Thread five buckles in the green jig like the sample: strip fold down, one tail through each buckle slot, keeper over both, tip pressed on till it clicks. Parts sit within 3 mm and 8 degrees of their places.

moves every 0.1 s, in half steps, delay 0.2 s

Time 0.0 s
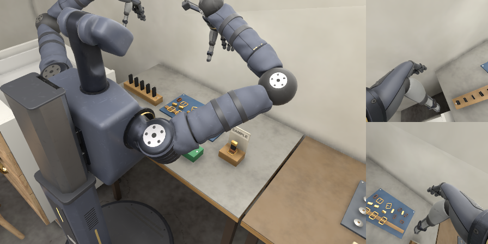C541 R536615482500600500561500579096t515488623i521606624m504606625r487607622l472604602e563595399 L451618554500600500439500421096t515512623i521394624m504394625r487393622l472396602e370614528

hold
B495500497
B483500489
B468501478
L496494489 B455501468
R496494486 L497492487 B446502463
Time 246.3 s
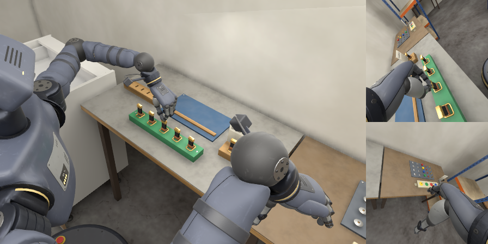C541 R551615322500600500598500522096t515488623i521606624m504606625r487607622l472604602e481606265 L487674459501600500424501565000t515460622i517449622m506457571r490460563l479461556e400632510

Lt500498500i499497502m500500497r500500497l500499498
R507504501 L503526500500502503500r500499499
L504514501t500496499i499497501
L504506501
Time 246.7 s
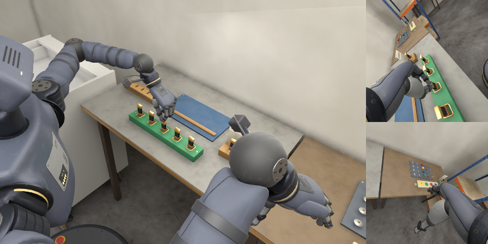C541 R551615322500600500598500522096t515488623i521606624m504606625r487607622l472604602e481606265 L487675458501600500424501565000t516461623i517451622m506456567r490460560l479460554e399632510

R503500505 L502506501t500494499i500499501
hold
Lt500493498i500502499r499499499
Lt500491497i500504498m500499499l500500499
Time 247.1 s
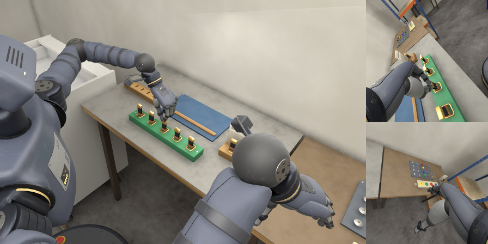C541 R552615322500600500598500522096t515488623i521606624m504606625r487607622l472604602e481607265 L488674458500600500424500565000t516461623i517450623m506456567r490459560l479460554e400632510

Lt501490497i501505498m500499498r500499498l500499499
L500506500t501492497i501504499m500500499r500500499l500500499
L500502500t500497499i500499501m500501503r500500502l500500502
L502496501t499504501i498492502m500500505r500503504l501502505
L500490500t499507501i498491502m500500504r500501506l500501504
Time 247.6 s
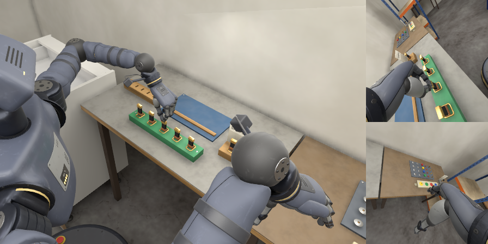C541 R552615322500600500598500522096t515488623i521606624m504606625r487607622l472604602e481606265 L488674458500600500424500565000t516460623i517450623m506456565r490458558l478459553e400632510

L487486510l500500503
L466486529m500500502r500499503l500500502
L447492547m500500502r500500502
L435498555i500499500m500500502
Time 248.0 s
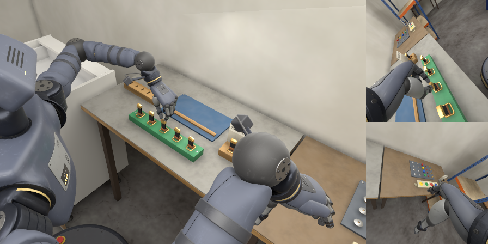C541 R552615322500600500598500522096t515488623i521606624m504606625r487607622l472604602e481606265 L487673459500600500424500566001t515466624i516441625m506456570r490460564l478460557e399632510

L445502546m500500502l501500501
L474502523m500500502
hold
hold
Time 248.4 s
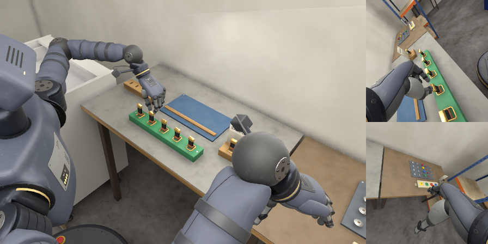C541 R552615322500600500598500522096t515488623i521606624m504606625r487607622l472604602e481606265 L475672469501600500424500565003t515467624i516440625m506456573r490460566l479461559e383631509

hold
hold
L498504499t500497500i500503500
L500510500i500503499
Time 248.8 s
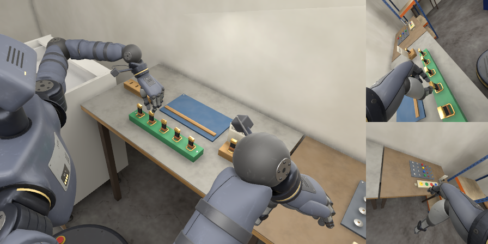C541 R552615322500600500598500522096t515488623i521606624m504606625r487607622l472604602e481606265 L475672470500600500424500566004t515467624i516440625m506456574r490460566l479461560e382631509

L500514500i500502500
L500514500t501496499i501504499
L497516500t501494498i501506498m500500498r500500498l500500498
L497522500t501494498i501507498m500500497r500500497
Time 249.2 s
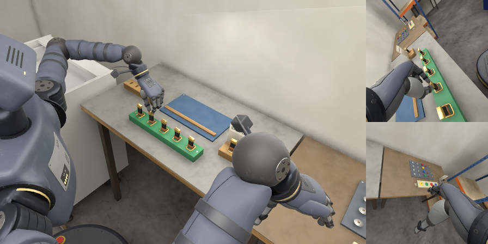C541 R552615322500600500598500522096t515488623i521606624m504606625r487607622l472604602e481606265 L475673470500600500424500565000t515464624i516442625m506456574r490460566l479461560e382631509

R502500501 L499530502t501492498i501508498m500500497l500500497
L500532503t501491497i501509497m500500497r500500497
L497532503t501489497i501509497m500500497r500500497l500500498
Lt502488496i502510496m500500497r500500497l500499498
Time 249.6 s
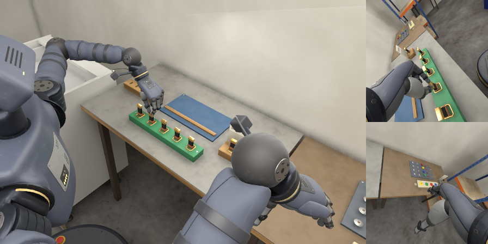C541 R552615322500600500598500522096t515488623i521606624m504606625r487607622l472604602e481606265 L475675470502600500424501565000t515465624i516444625m506456571r490460563l479461557e382631509

L497520503t502487496i502511496m500500497r500499497l501499498
L497508503499500504500t502486495i502512495m500500497l501499498
L497506503t502485495i502514495m500500497r500499498l500499498
hold
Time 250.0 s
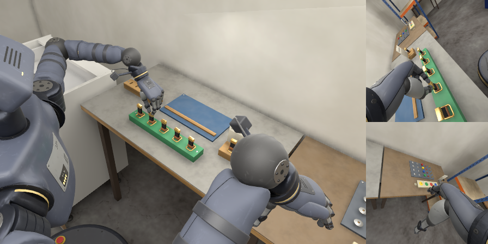C541 R551615321500600500598500522096t515488623i521606624m504606625r487607622l472604602e481606265 L475675469502600500424501565000t515464624i516443625m507456568r490460560l479460555e382631509

Lt502484494m500500497r500499498l500500498
L499506502
hold
Li503514494m500499499r499499499l500499499
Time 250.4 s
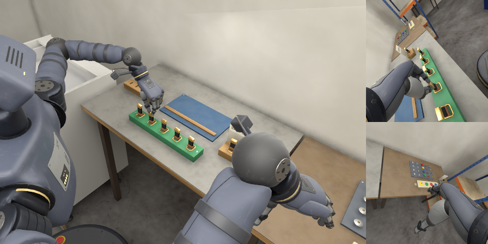C541 R552615322500600500598500522096t515488623i521606624m504606625r487607622l472604602e481606265 L475675470501600500424501565000t515464624i516443625m507456565r490459558l478459553e382631509

hold
L499502502t501488496i502511496m500500502r500500501l500500501
L499500502t500496499i500503499m500502504r500501504l501503503
L499492502t500502500i499497500m500503508r500502508l501502507
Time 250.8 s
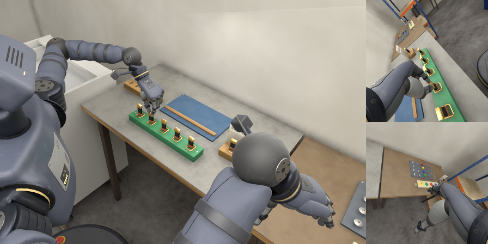C541 R552615322500600500598500522096t515488623i521606624m504606625r487607622l472604602e481606265 L475675470501600500424501565000t516464624i517443625m507455563r490458556l478458551e382631509

L496484502t500503501i499496501m500501508l500501504
L479484516i498496501l500500503
L457488537i499498500m499499504r500500502l500500502e448502488
L440496552r500500502l501501502e430506482
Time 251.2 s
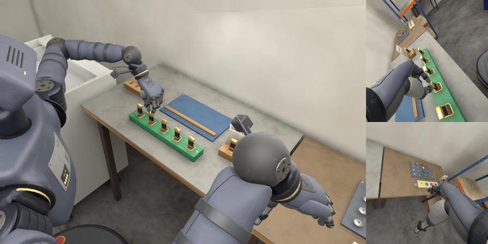C541 R552615322500600500598500522096t515488623i521606624m504606625r487607622l472604602e481606265 L474673470500600500424500565001t515465624i516441625m507458570r490460563l479461557e382631509

L436500554l500500502e428504478
L457502537e451500484
L483502515l500500501e481500495
Le500502500
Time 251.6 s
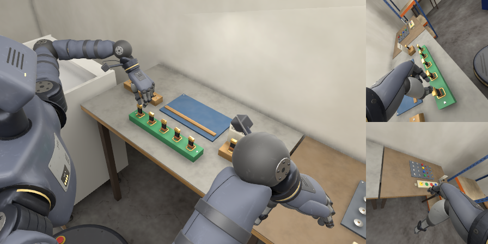C541 R552615322500600500598500522096t515488623i521606624m504606625r487607622l472604602e481607265 L463672479501600500424501565004t515467625i516439625m506457574r490460566l479461559e369632505

hold
Lt500497500i500502501
L500502500t500496499i500502500
L500508500t500490497i501508498m500500498r500500498l501500498
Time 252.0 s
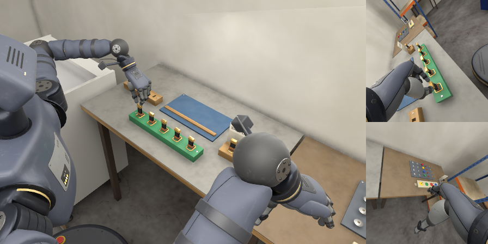C541 R552615322500600500598500522096t515488623i521606624m504606625r487607622l472604602e481607265 L461672481500600500424500565004t515467625i516439625m506457574r490460566l478461560e366632504

L500512500t500499500i500502500m501500500r500500499l501500500
L500514500m500500501r500500501
L500516500m500500501r500500501l500500501
L499524502t501496499i501504499m500500499r500500499l500500499
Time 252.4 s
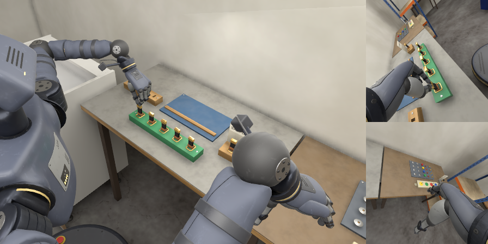C541 R552615322500600500598500522096t515488623i521606624m504606625r487607622l472604602e481607265 L461673481500600500424500565000t515460623i516445624m506456573r490460565l479461559e366632504

L499532502t501492497i502508497m500500497r500500497l500500497
L499538502t501495498i501505498m500500497l501500497
L497536503t500497499i500503499m500500497r500500497
L499534504t499499500i499500500m500500497r500500497l501499497
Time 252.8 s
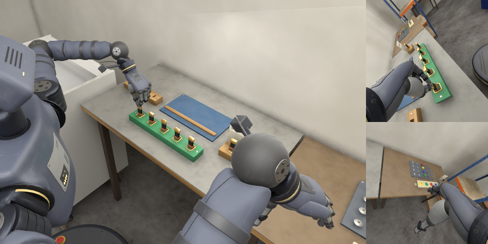C541 R551615322500600500598500522096t515488623i521606624m504606625r487607622l472604602e481606265 L461675481501600500424501565000t516460623i517446625m506457573r490460565l479461558e366631504

L501522506t500496499i500503499m500500497
L501510506t501495499i501505499m500500497r500500497l500500498
L501506506i501505498m500500497r500500497l500500498
Lm500500497l500500498
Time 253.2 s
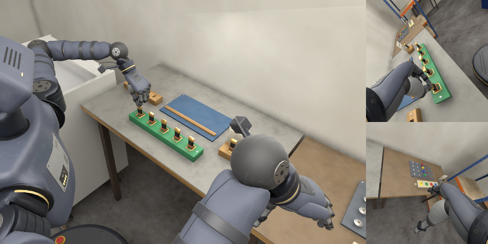C541 R551615321500600500598500522096t515488623i521606624m504606625r487607622l472604602e481607265 L461675481501600500424501565000t515459622i517448624m506456569r490460561l479460555e366631504

Lt500498499i500502499m500500497r500499498l500499498
Lt500499500i500501500m500499498
Lt500501500i500501500r500499500l500499500
L500504503t500502501i500499501m500500502r500500501l500500501
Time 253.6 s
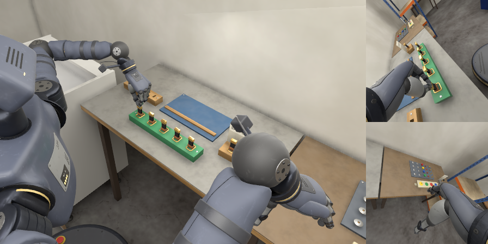C541 R552615322500600500598500522096t515488623i521606624m504606625r487607622l472604602e481607265 L461675481501600500424501565000t516458623i517447624m506456565r490460558l479460552e366631504

L500502503t500505501i499495501m500499504r500500504l500500504
L499494502t500507501i499493501m500501505r500501507l500501504
L499486502i499492501m500500503
L500488500m500500502r500500504l500500502
Li500498500m500500502l500500502
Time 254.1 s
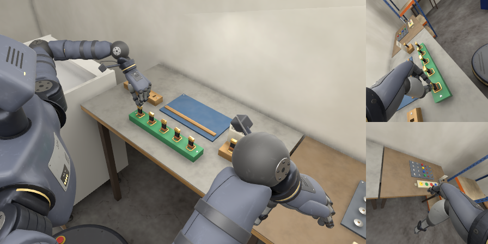C541 R552615322500600500598500522096t515488623i521606624m504606625r487607622l472604602e481607265 L461674481500600500424500565000t515463624i516444625m506455568r490460562l478460555e366631504

Lm500500502
Lm500500502l500500502
L500498500t500505500i499496500m500500502
L500488500t500513500i499488500l501501501
L503474500500498500500t499520500i499480500
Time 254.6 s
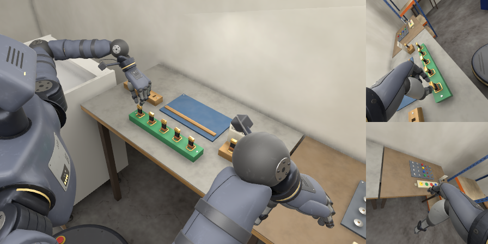C541 R552615322500600500598500522096t515488623i521606624m504606625r487607622l472604602e481607265 L461673481500600500424500565003t516466624i516440625m506456572r490460566l478460558e366631504

L521462494500486500500t500520500i500480500m500501501
L543452488500474500500t500513500
L568450483500460500500
L583452480500448500500
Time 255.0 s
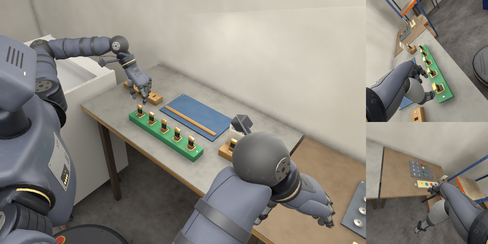C541 R552615322500600500598500522096t515488623i521606624m504606625r487607622l472604602e481607265 L463668481500600500422500562031t515485624i515421625m506456573r490460566l479461559e368631505

L580460477500450500500
L566466482500458500500
L546476488498470499500
L528486491500482497500
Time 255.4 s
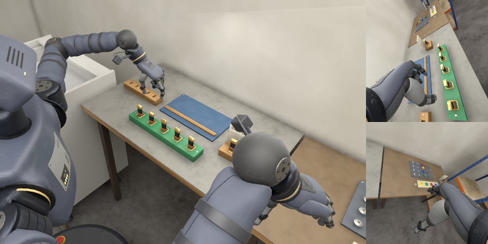C541 R552615322500600500598500522096t515488623i521606624m504606625r487607622l472604602e481607265 L478658477500600500406500534039t515491624i515416625m506457574r491460566l479461559e383630509

L514494496501492498500
hold
hold
hold
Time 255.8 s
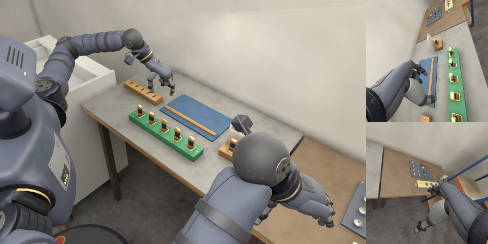C541 R552615322500600500598500522096t515488623i521606624m504606625r487607622l472604602e481607265 L485654475501600500402501519039t515491624i515416625m506457574r491460566l479461559e391630510

hold
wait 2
L501504493500506500500t500490500i500508500
L501510483500516500500t500486500i500512500
L504520467500530500500t500487500i500512500
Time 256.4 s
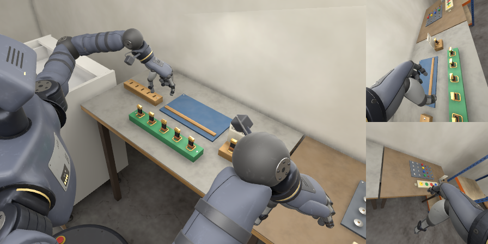C541 R552615322500600500598500522096t515488623i521606624m504606625r487607622l472604602e481607265 L486654475501600500402501519039t515491624i515416625m506457574r491460566l479461559e391630510

L507528454500542500500t500490500i500512500
L507534444499550502500t500492500i500511500
Re500498500 L507538444499550502500t500491500i500511500e536498501
L507546457500540500500t500490500i500505500
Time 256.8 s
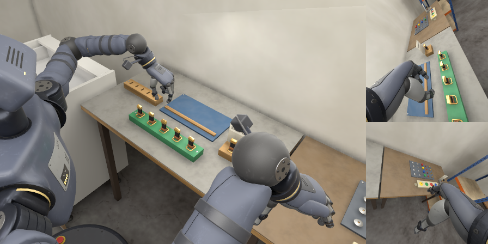C541 R552615322500600500598500522096t515488623i521606624m504606625r487607622l472604602e481607265 L486659467500600500409500543016t515475624i515431625m506457574r491460566l479461559e394630510

L504550473500528500500t500497500i500505500
L500546487500514500500t500497500i500504500
L499530494t500498499i500504499
L498514499t501492498i502508498m500500498r500500498l500500499
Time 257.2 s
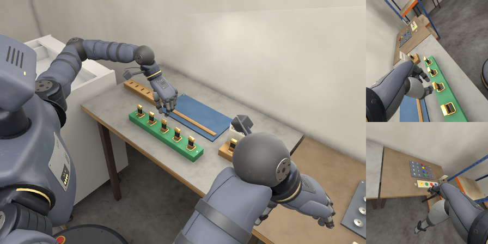C541 R552615322500600500598500522096t515488623i521606624m504606625r487607622l472604602e481606265 L488669459499600500424499565004t515467624i515440626m506457574r491460566l479461559e400631510

Lt500498499i500502499m500500501r499500500l500500501
Lt500494498i501507498m500500499r500500499l500500499
Lt501490497i502510496m500500497r500500497l500500497
Lt501488496i502512495r500500497l501500497
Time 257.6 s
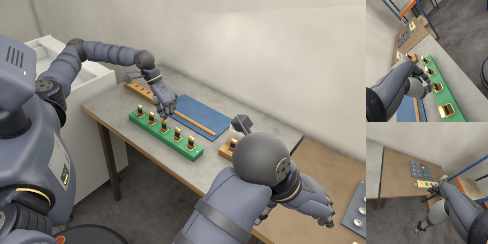C541 R552615322500600500598500522096t515488623i521606624m504606625r487607622l472604602e481606265 L487672459500600500424500565000t516462623i517446624m507457574r490460565l479461559e400632510

Lt500504502i499494502m500500502r500500502l500500502
Lt500503501i499497501m500500502r500500502l500500502
Lt500504502i499494502m500500502r500500502
Lm500500501r500500501l500500501
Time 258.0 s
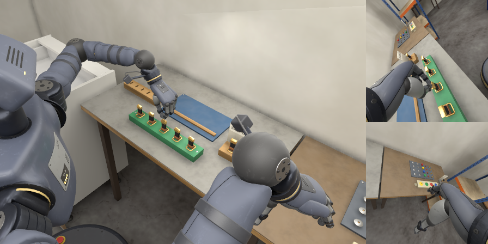C541 R552615322500600500598500522096t515488623i521606624m504606625r487607622l472604602e481606265 L487672459500600500424500565000t515461623i517447624m507457572r490460564l479461558e400632510

hold
hold
L501506498
L503512500500502500500
L503516500
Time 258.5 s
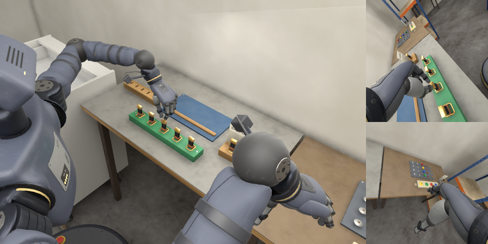C541 R552615322500600500598500522096t515488623i521606624m504606625r487607622l472604602e481606265 L487672459500600500424500565000t515464625i516443625m507457574r490460566l479461560e400632510

L500514500
L500514500
L498518499
L499526502
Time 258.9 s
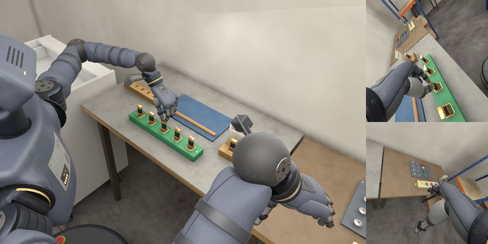C541 R552615322500600500598500522096t515488623i521606624m504606625r487607622l472604602e481606265 L488674459500600500425500566000t515464625i516443625m507457574r490460566l479461560e400632510

L499532502i500498501
L499532502
L499528502
L499518502
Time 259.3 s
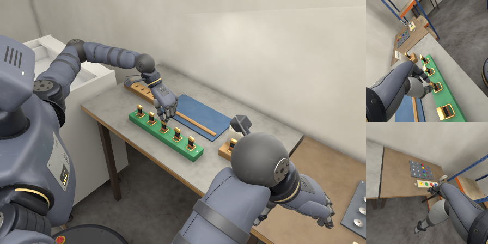C541 R551615322500600500598500522096t515488623i521606624m504606625r487607622l472604602e481606265 L488675458501600500424501566000t515464625i516443625m507457574r490460566l479461560e400633510

L500506503i499497501
L500504503
L499504502
hold
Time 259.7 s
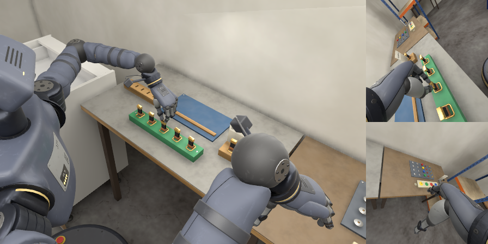C541 R552615322500600500598500522096t515488623i521606624m504606625r487607622l472604602e481606265 L488675458500600500425500566000t515464625i516443625m507457574r490460566l479461560e400633510

hold
Lt500501500
Lt500504499i499494500
L500500500t500505499
L500498500i499494500
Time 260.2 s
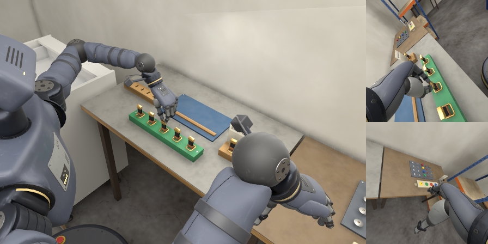C541 R552615322500600500598500522096t515488623i521606624m504606625r487607622l472604602e481606265 L488675458500600500425500566000t515464624i516442626m507457574r490460566l479461560e400633510

L500490500i500498500
L498484499t500500501i500501500
L497484500i500502500
L499486502i500502500
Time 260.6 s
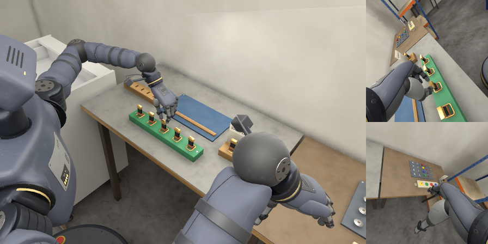C541 R552615322500600500598500522096t515488623i521606624m504606625r487607622l472604602e481606265 L488674459500600500425500566006t515468623i515437626m507457574r490460566l479461560e400633510

Lt500499500
hold
hold
hold
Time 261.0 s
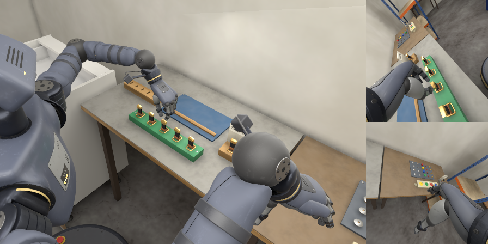C541 R552615322500600500598500522096t515488623i521606624m504606625r487607622l472604602e481606265 L488671459500600500425500566005t515468624i515439626m507457574r490460566l479461560e400632510

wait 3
L509498492t500499500i500502500
L521496481t501493498i501507498m500500499r500500499l500500499
L543494463t500499500i500502500m499500500r499500500l501500500
L563494445t501493498i501507498m500500499r500500499l500500499
L576496435500498500500t500501501i500499501m500500501r500500501l500500501e601496484
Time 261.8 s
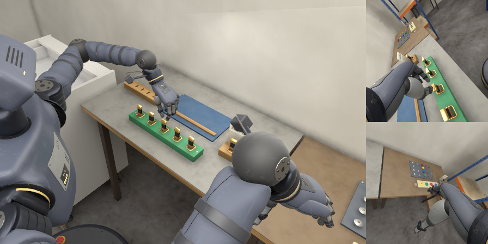C541 R552615322500600500598500522096t515488623i521606624m504606625r487607622l472604602e481606265 L490671457500600500425500566001t515466624i516441625m507457574r490460566l478461560e403632510

L578500432t500497499i500503499m500499500r500499500l500499500e600494475
L570502439t499502501i499497501m500500501r500500501e590496472
L556506450e571500473
L538504466
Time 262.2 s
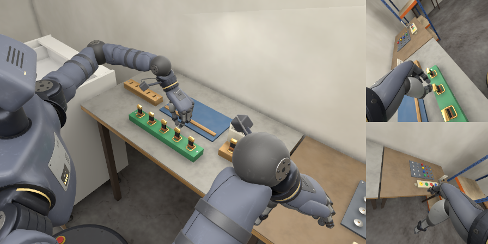C541 R552615322500600500598500522096t515488623i521606624m504606625r487607622l472604602e481606265 L505670444499600500424500565000t516463624i516444625m506456574r490460566l478461560e423632506

L522502479l500501500
L510500490i500499500
hold
hold
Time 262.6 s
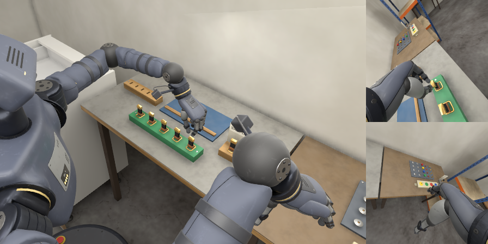C541 R552615322500600500598500522096t515488623i521606624m504606625r487607622l472604602e481606265 L514671436499600500424500565000t515464624i516443625m506457574r490460566l479461559e435632502

hold
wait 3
L499488502t500509500i499491500
L496474505500498500500t500518500i499483500
L485462521500490500500t500525500i499476500
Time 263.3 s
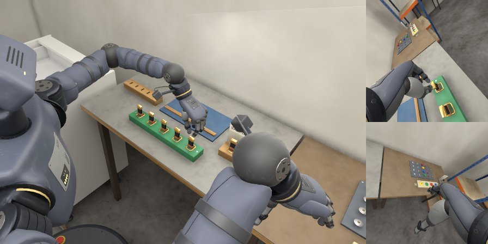C541 R552615322500600500598500522096t515488623i521606624m504606625r487607622l472604602e481606265 L514671436500600500424500565000t515464624i516442625m506457574r490460566l478461559e435632502

L473458543500482500500i499481500
L457462568500470500500i500489500
L446466582500462500500
L441470589500460500500
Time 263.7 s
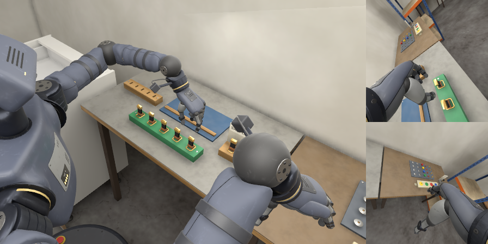C541 R552615322500600500598500522096t515488623i521606624m504606625r487607622l472604602e481606265 L511664440500600500420500560033t515487624i515419625m506457574r490460566l478461559e431630504

L444472588500460500500
L451476576500466500500
L461480561502472501500
L474486541502480501500
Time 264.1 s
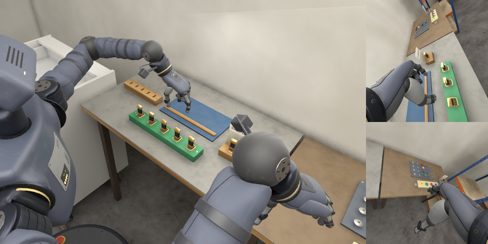C541 R552615322500600500598500522096t515488623i521606624m504606625r487607622l472604602e481606265 L500657459501600500406501535039t515491624i515415625m506457574r490460566l478461559e411629509

L484492526502488501500
hold
L497498503
hold
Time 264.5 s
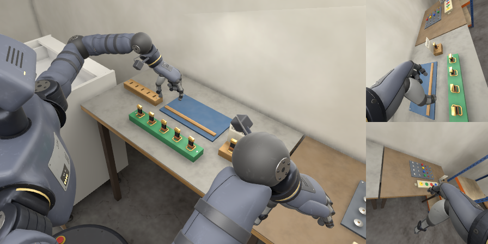C541 R552615322500600500598500522096t515488623i521606624m504606625r487607622l472604602e481606265 L493654468500600500402500519039t515491624i515415625m506457574r490460566l478461559e402629510

L500500500
hold
hold
hold
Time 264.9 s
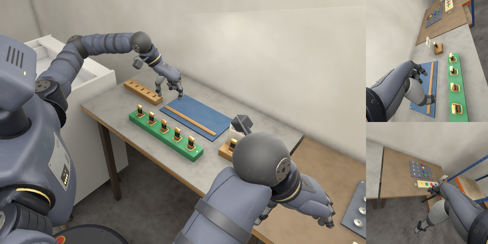C541 R552615322500600500598500522096t515488623i521606624m504606625r487607622l472604602e481606265 L493654469500600500402500519039t515491624i515415625m506457574r490460566l478461559e402629510

hold
hold
hold
hold
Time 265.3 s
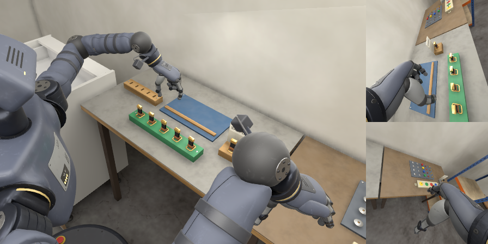C541 R552615322500600500598500522096t515488623i521606624m504606625r487607622l472604602e481606265 L493654469500600500402500519039t515491624i515415625m506457574r490460566l478461559e402629510

done
